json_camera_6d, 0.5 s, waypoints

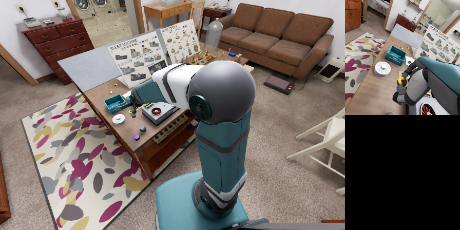R -220 -12 706, -18 69 70, -43 -69 57, 12, tips 17 26 106, 18 61 108, 6 44 66. Base. Head -13 51. Camera 652, 0 -64 -77
{"arm": {"position": [-0.220, -0.012, 0.706], "rotation": [-0.882, 0.199, -0.427, -0.435, -0.694, 0.575], "gripper": 0.012, "thumb": [0.017, 0.026, 0.106], "index": [0.018, 0.061, 0.108], "middle": [0.006, 0.044, 0.066]}, "base": [0.000, 0.000, 0.000], "head": [-0.229, 0.883]}

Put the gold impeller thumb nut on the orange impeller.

{"arm": {"position": [-0.221, -0.012, 0.707], "rotation": [-0.883, 0.199, -0.425, -0.433, -0.694, 0.575], "gripper": 0.009, "thumb": [0.017, 0.027, 0.106], "index": [0.018, 0.057, 0.107], "middle": [0.006, 0.044, 0.066]}, "base": [-0.037, 0.000, -0.003], "head": [-0.230, 0.883]}
